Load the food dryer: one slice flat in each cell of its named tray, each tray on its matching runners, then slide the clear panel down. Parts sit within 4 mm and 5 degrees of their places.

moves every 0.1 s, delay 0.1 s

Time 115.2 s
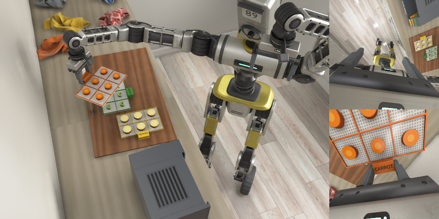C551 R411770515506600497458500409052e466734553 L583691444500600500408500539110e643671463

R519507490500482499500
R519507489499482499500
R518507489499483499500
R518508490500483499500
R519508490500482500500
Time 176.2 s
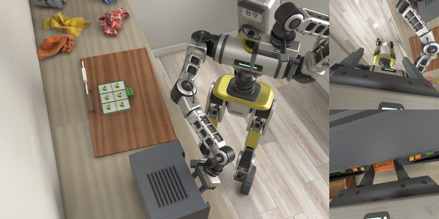C551 R522803396450585482466500594052e516738467 L583691444500600500408500539110e644671463

R492500497
R496501498
R498502499500500500510
R499502500
hold
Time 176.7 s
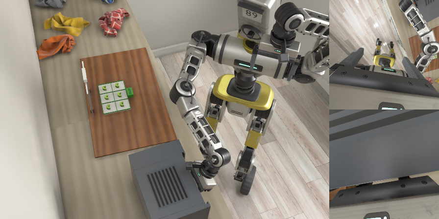C551 R519804395450585482466500594053e515739468 L583691444500600500408500539110e644671463

hold
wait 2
R508500503500500500503
R516500506
R527499509499500503500
R536499513497500507500
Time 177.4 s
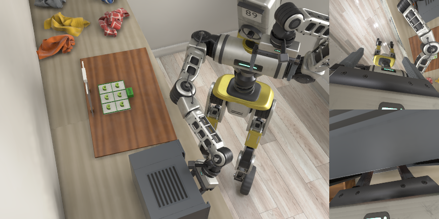C551 R522804397450585482466500594065e516739467 L583691444500600500408500539110e644671463

R540500515495500511500
R538500514495500514500
R530501511496500512500
R519501508497500508500e521501497
R509501504
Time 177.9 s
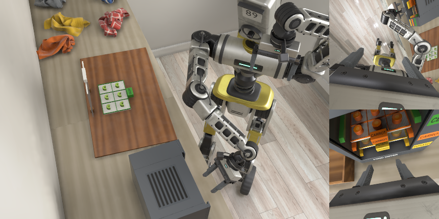C551 R541804403434572476466500594065e529740464 L583691444500600500408500539110e644671463

hold
hold
hold
B496500496
B485500484
B469501467
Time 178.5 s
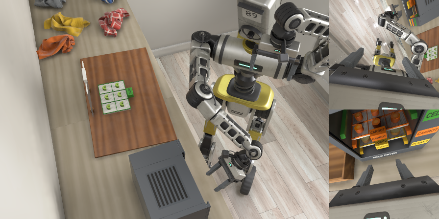C551 R543804405432569475466500594065e532740465 L583691444500600500408500539110e643671464

R499498503 L500499504 B456502453
B447503445
B445503442
B449502445
B458502454
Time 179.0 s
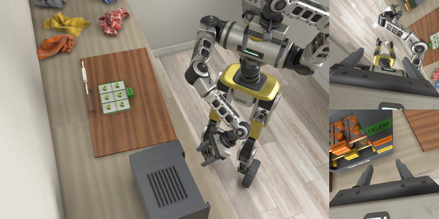C551 R534804433429569486481500598065e532740498 L580691465500600500415500553110e642671477

B471501468
R500501498 B487501485
R500501497
L499501496
hold
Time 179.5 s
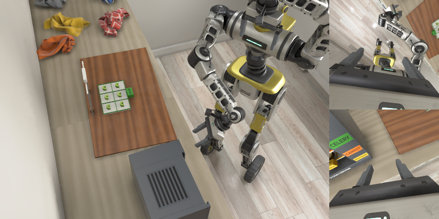C551 R531804456428569495493500600065e536740517 L580691483500600500422500563110e643671485

hold
hold
hold
R493500508
R485500518500499500500
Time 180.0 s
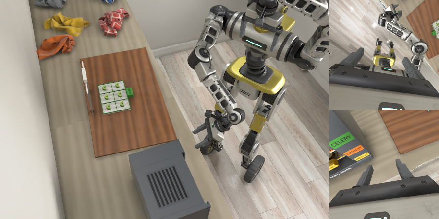C551 R530804455428569495493500600065e535740516 L579691482500600500422500563110e643671484

R472500530500498501500
R463501540500498501500
R459501546500498501500e453485534
R458500547500498501500e457483538
R458500548500498501500e460486542
